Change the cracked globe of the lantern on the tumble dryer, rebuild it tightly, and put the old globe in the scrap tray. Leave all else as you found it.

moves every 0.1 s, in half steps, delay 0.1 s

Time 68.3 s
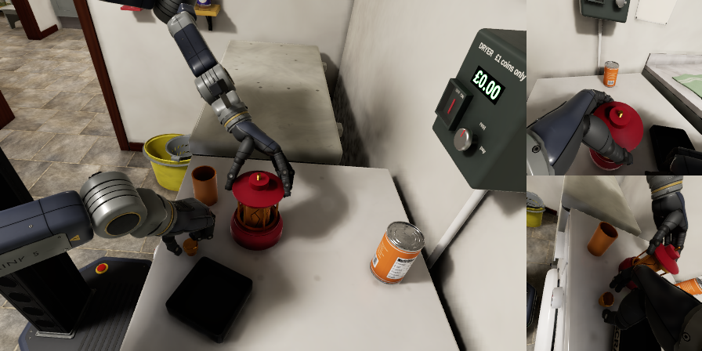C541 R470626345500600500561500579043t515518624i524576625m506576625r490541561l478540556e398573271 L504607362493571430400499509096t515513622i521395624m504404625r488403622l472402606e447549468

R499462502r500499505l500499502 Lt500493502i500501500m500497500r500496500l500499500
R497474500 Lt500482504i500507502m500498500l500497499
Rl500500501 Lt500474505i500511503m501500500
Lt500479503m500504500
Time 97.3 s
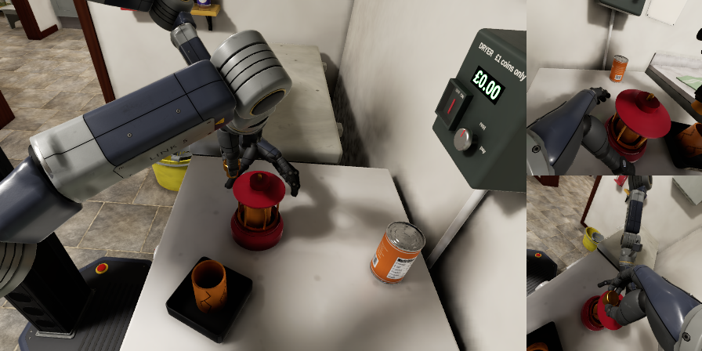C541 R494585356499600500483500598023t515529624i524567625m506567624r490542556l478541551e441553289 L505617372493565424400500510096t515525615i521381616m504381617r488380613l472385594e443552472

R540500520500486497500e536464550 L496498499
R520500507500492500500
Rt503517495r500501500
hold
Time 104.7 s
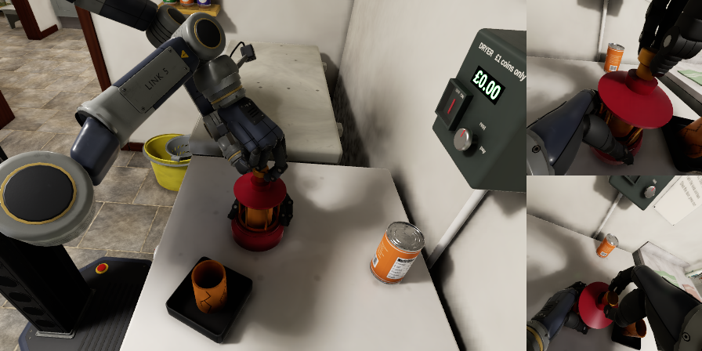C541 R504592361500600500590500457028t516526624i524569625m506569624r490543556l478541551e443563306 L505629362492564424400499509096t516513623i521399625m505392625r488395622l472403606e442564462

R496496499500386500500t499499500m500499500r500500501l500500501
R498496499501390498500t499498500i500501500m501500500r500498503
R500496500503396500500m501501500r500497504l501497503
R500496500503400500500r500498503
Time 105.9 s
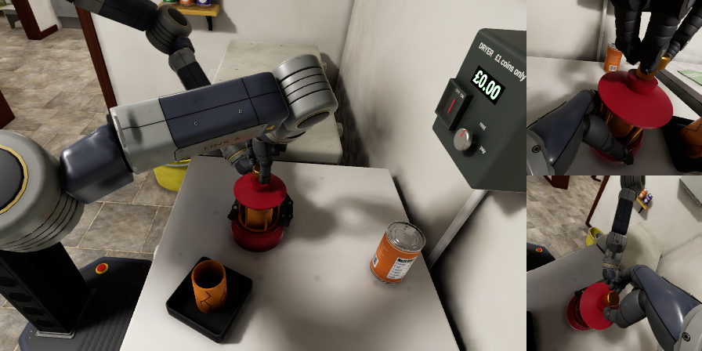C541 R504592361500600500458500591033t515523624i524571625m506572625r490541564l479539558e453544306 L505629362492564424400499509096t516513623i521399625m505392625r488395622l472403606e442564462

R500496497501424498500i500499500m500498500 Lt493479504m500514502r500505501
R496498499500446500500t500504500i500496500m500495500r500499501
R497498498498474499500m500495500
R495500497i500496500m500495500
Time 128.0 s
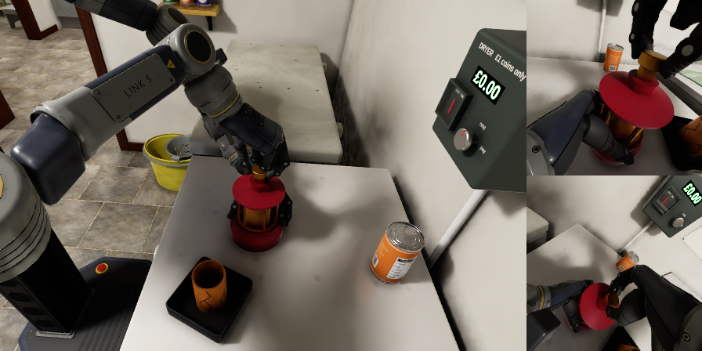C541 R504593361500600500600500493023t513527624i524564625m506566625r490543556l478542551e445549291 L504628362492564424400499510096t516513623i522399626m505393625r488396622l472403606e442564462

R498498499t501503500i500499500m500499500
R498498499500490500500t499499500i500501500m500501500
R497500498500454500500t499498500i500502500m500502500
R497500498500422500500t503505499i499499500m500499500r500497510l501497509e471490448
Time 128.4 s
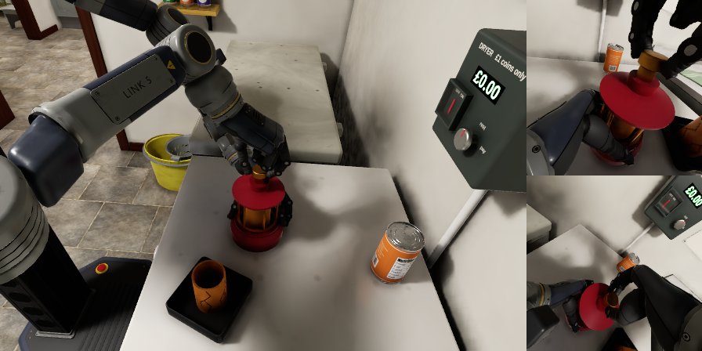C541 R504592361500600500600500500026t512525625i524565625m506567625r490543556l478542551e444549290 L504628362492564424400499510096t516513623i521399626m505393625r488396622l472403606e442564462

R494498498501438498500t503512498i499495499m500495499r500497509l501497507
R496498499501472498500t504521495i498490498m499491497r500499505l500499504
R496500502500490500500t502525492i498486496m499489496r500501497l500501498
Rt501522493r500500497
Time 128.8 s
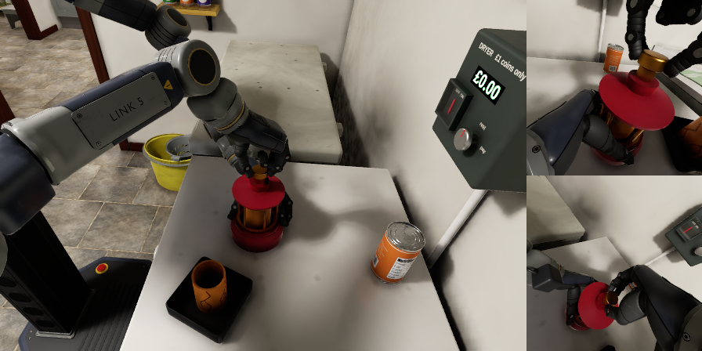C541 R504592360500600500593500536022t514528624i524566626m506565625r490541563l478540557e440548282 L505628362493564424400500509096t516513623i521399626m505393625r488396622l472403606e442564462

R496498502500506500500t501520494i499488497m500491497r500500497l501501498
R496498502500516500500t501519494r500500497l501501498
R496500502500530500500t502517495i498489497m500492497l500501498
R496500502500540500500t502516495i498491497m500493497r500501497l500500498e516502526
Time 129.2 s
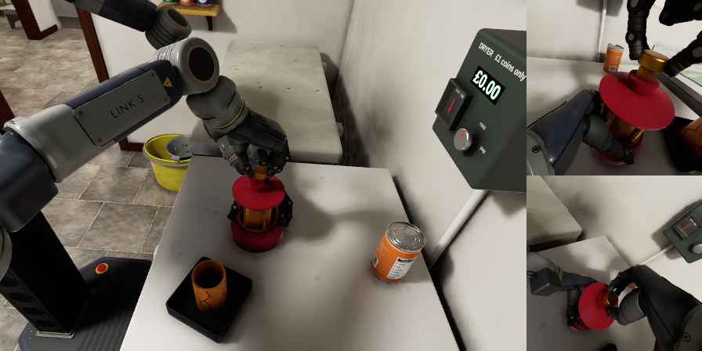C541 R504592361500600500597500524022t511528624i524565626m506566625r490541559l479541554e441549284 L505628362492564424400500509096t516513623i521399626m505393625r488396622l472403606e442564462

R497500500500546500500t504513497i498493498m500494498l500500498
R497500500500544500500t506512497l500501498
R498498499500528500500t508511498r500501499
Ri499494498
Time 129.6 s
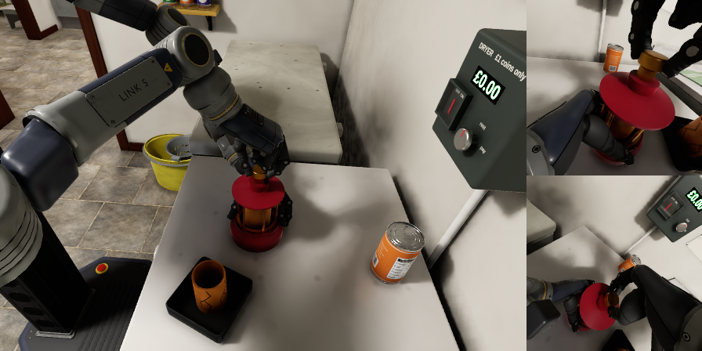C541 R503592361501600500600499497022t508529624i524564625m507567625r490542557l478542552e443549289 L504629362492564424400500510096t516513623i522399626m505393625r488396622l472403606e442564462

Rt510510498r499501499
Ri499495498
Rt507507499i499496499m500495498r500501499 Lt494475504i499511502m500515501r501505501
R498500499500500500500t502503500i499499500m500498500r501500500 Lt494464504i499517502m500518501r501506501
R498500499500498500500t499499500i500501500m500501500 Lt495462504i499517503m500519501
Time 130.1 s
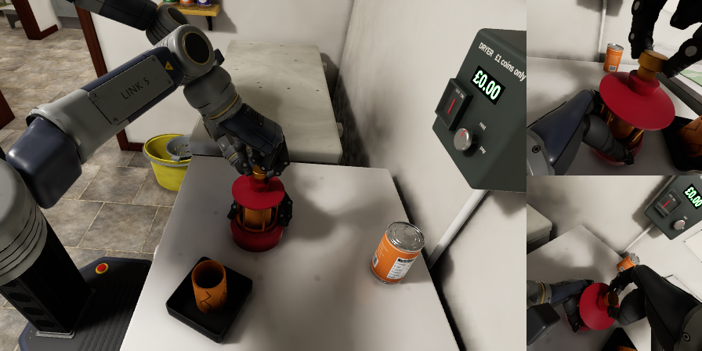C541 R504592361500600500600500496022t509528624i525564625m507567625r490543556l478542551e444550290 L504628362492564424400499510096t516513623i522400626m505393625r488396622l472403606e442563462

R497500498500496500500t499498500i500502500m500502500 Lr501507501
R497500498500496500500t500497500i500503500m500504500 Li499517503
R498500499499496502500t500496500i500504500m500504500
R498496499500496500500t503488500i500513500m500511500r499499504l501498503
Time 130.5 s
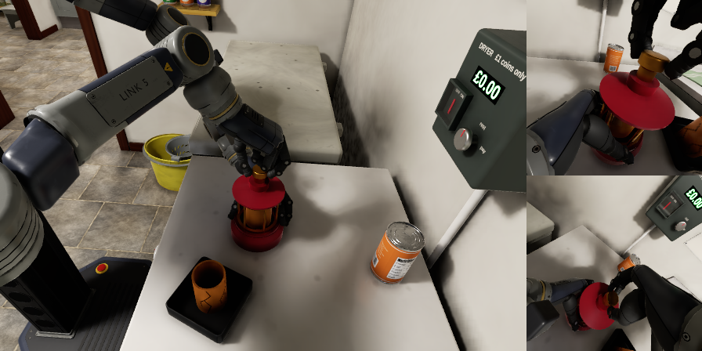C541 R503593361500600500600500499028t508526624i525568625m507570626r491542556l478542551e443550289 L505628362492564424400500510096t516512623i521400626m505394625r489396622l472403606e442564462

R497476500500500500500t505488500i499515499l500499503e507484497
R494456498503506500500t505498500i499502500m499500500r499498507l500498505e508478496
R481444485511512498500t504495500i499504500m499504500r500499505l500499503e494488481
R467444470521518495500t502489500i499509500m500511499r500499505e473504459 L497504500
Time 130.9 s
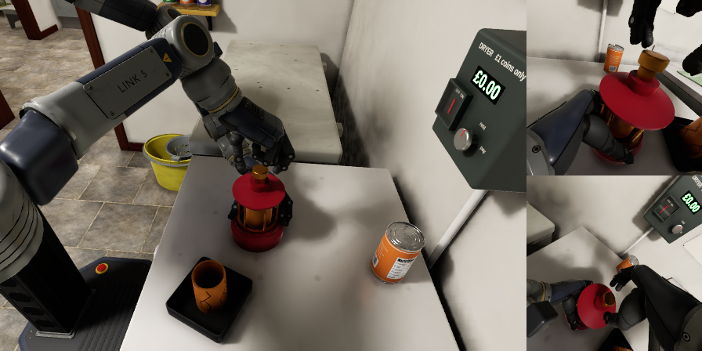C541 R503586360501600502600500497046t513517624i524578625m506577626r490541562l478540555e443547287 L505628362492564424400500509096t516512623i521400626m505394625r489397622l472403606e442564462

R458460456526520494500m500513500r500500502l500500502 L508504503
R451480451529518493500t501491500i500508500r500500502 L519504508
R451490451530516492500 L537506516
R455492456530516492500l501500502 L553506522
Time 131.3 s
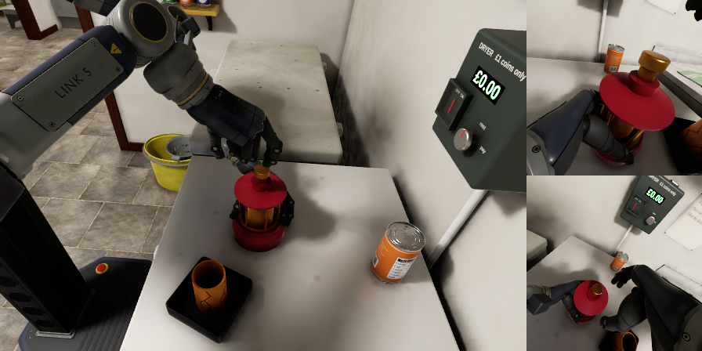C541 R495579353506598518599497484068t514506624i523588625m506589626r490540565l478540557e434551278 L506628362492564424400500510096t516512623i521401626m505394625r489397622l472403606e444562461

R464494465523514494500 L561504528
R473496476517510497500e447524478 L564504530
R485498490508504499500l500499501 L563504529e532468451
L556504524t493462503i499516502
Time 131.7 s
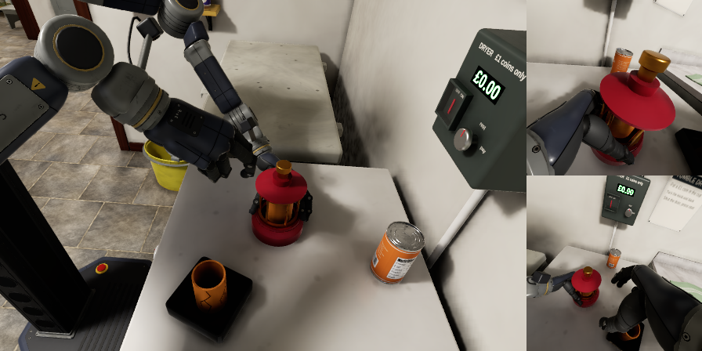C541 R487578346514593535596495473070t515504624i524589626m506589626r490540566l479540559e418561270 L518629367492564423400500510096t517512623i521401626m505394625r489397622l472403606e454550454

L541504519
L529504515
L514502508
hold
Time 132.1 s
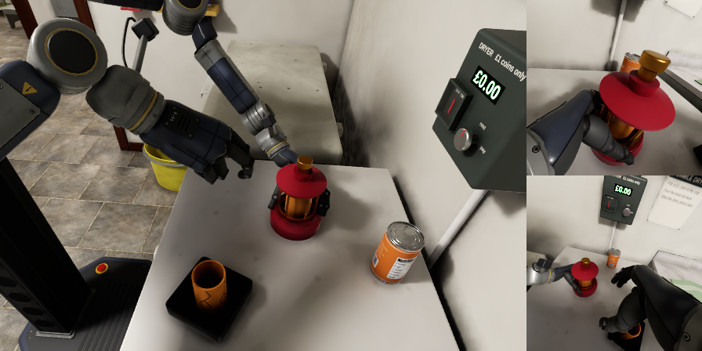C541 R487578345514592536596495473070t515504624i524589626m506589626r490540566l478539560e417561270 L527629370492564424400499510096t516513623i521401626m505394626r489397622l472403606e458546446

hold
hold
Lt495472504i500512502m500514501r500505501
Lt498491502i500504501m500505501r500502500
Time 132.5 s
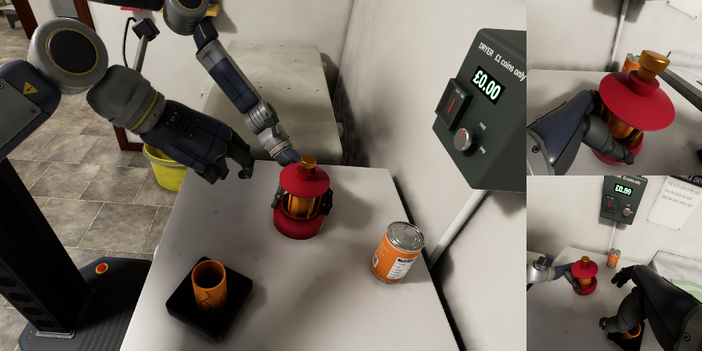C541 R487578345514592536596496473070t515504624i524589626m506589626r490540566l478539560e417561270 L529628371492564424400499509096t516512623i521401626m505394625r489397622l472403606e458546446

Lt500501500i500499500m500499500r500499500l500499500e495514504
Lt500502499i500498500m500498499r500498500l500498499
Lt499502499i500498499m500497498r500496499l500497499
Lt499503499i500497499m500496497r500496498l500496498
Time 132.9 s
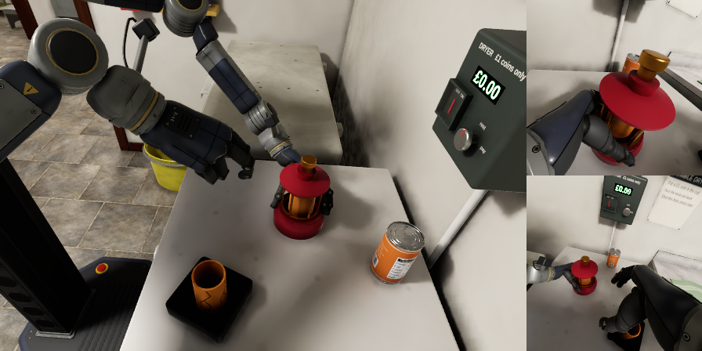C541 R487578345514592536596496473070t515504624i524589626m506589626r490540566l478539560e417561270 L529629371493564424400500509096t518515622i521398626m505392625r488396622l472402606e457547447

Lt497509494i500487493m499489492r500488493l500487492
Lt496513491i499481489m499488492r500490494l500484488
Lt499512490i499480487m499493495r500490494
L497498500t501504496i500488492
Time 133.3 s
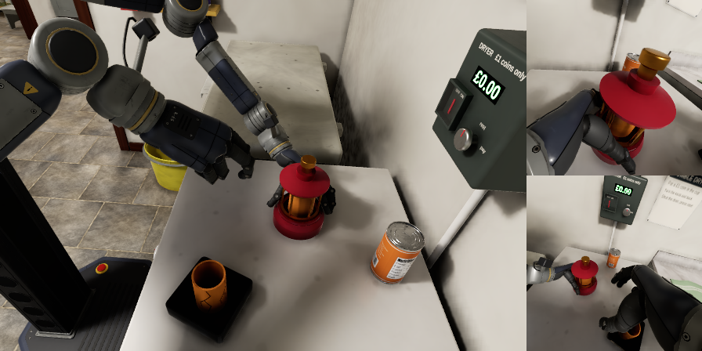C541 R487578345514592536596496473070t515504624i524589626m506589626r490540566l478539560e417561270 L528629371493565424400500510096t515526615i521384620m504381617r488384616l472389597e457548447

Lt501499501i500499499r499497498
Lt498498502
Lt499498501
Lt499498500
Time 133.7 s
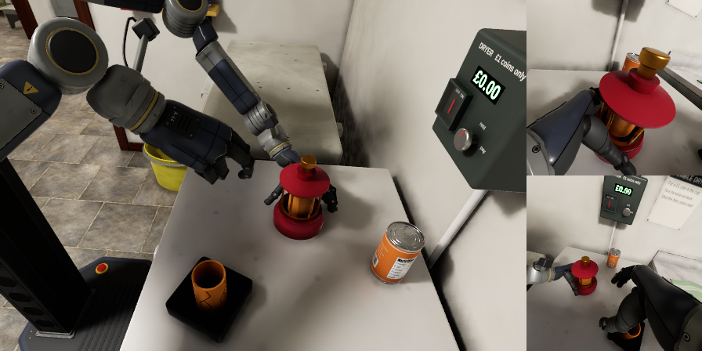C541 R487578345514592536596495473070t515504624i524589626m506589626r490540566l478539560e417561270 L528629371493565424400500510096t515527615i521380616m504381617r487380613l473387596e457548447

hold
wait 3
L498496503
L498486510
L498474523
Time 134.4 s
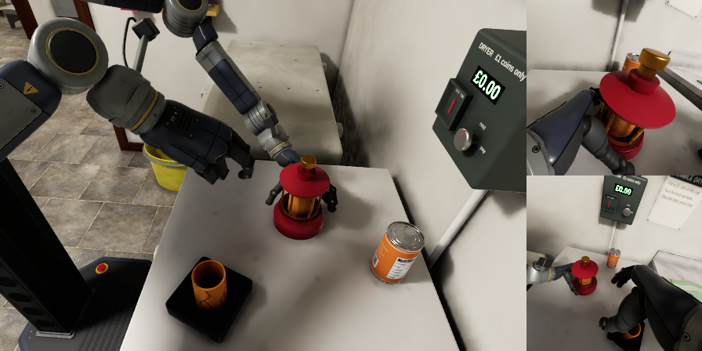C541 R487578345514592536596496473070t515504624i524589626m506589626r490540566l478539560e417561270 L528628372493564424400500510096t515525615i521381616m504381617r487380613l473387595e457547448

L500458539
L502442550
L502432557
L502428557
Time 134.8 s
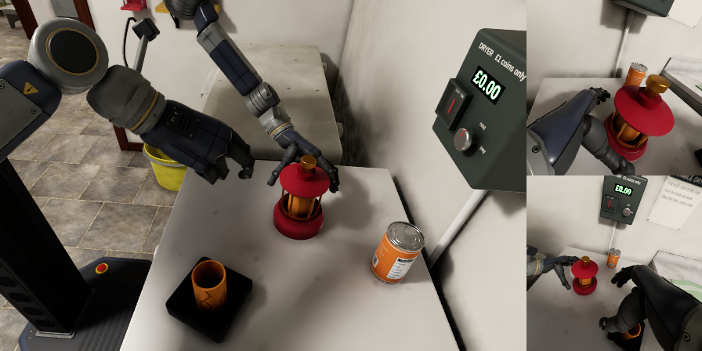C541 R487578345514592536596496473070t515504624i524589626m506589626r490540566l478539560e417561270 L529619380493565424400500509096t515525615i521381616m504381617r487380613l473386595e457540455

L501430554
L501436547e490452532
L501452537e490470525
L500466524
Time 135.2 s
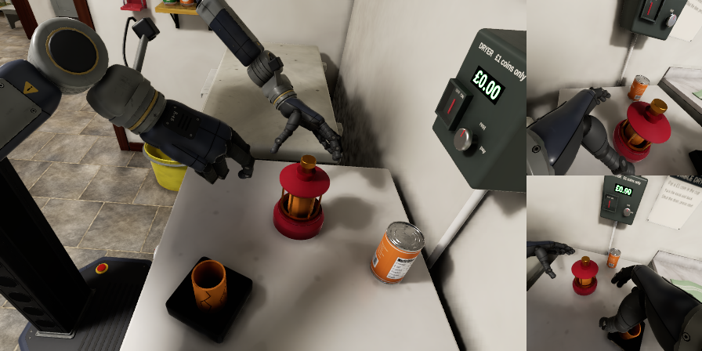C541 R487577346514592536596495473070t515504624i524589626m506589626r490540566l478539560e417561270 L530604392493565424400500509096t515525615i521381616m504381617r487380613l473386595e455525465

L498484510
L499494504
hold
hold
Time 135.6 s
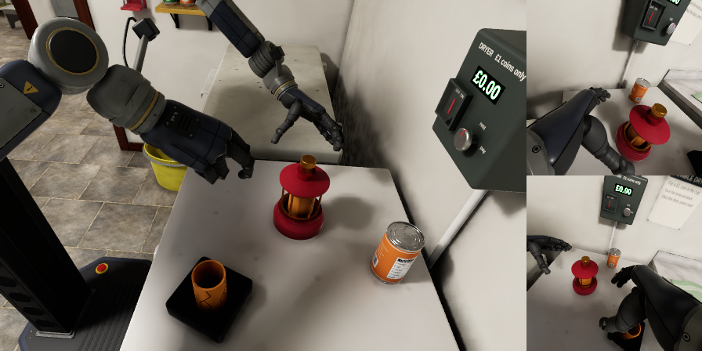C541 R487578345514592536596496473070t515504624i524589626m506589626r490540566l478539560e417561270 L530602393493565424400500510096t515525615i521381616m504381617r487380613l473386595e454523466

hold
hold
hold
hold
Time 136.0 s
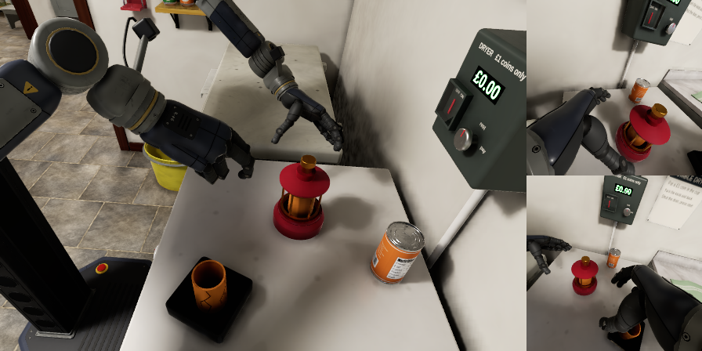C541 R487578345514592536596496473070t515504624i524589626m506589626r490540566l478539560e417561270 L530602393493564424400500510096t515525615i521381616m504381617r487380613l473386595e454523466

hold
hold
hold
hold
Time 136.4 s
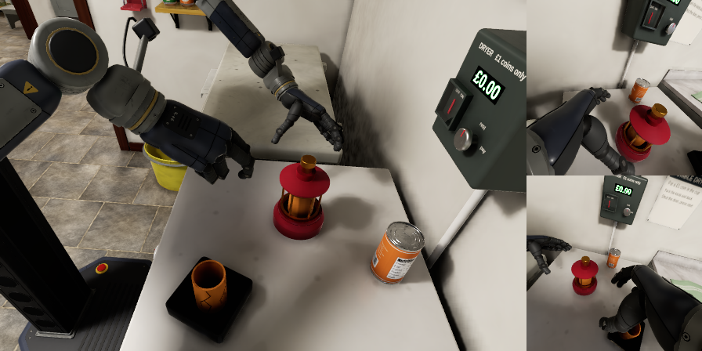C541 R487578345514592536596496473070t515504624i524589626m506589626r490540566l478539560e417561270 L530602393493564424400500510096t515525615i521381616m504381617r487380613l473386595e454523466

done
